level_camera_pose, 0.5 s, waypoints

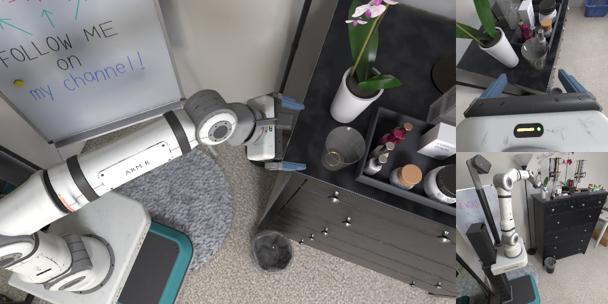R 141 706 262, 75 66 10, 0 16 -99, 110. Camera 2151, 1 95 31, 100 -1 0
R535677315575566510500516401110

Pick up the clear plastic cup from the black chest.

R544680312577564506507501400110
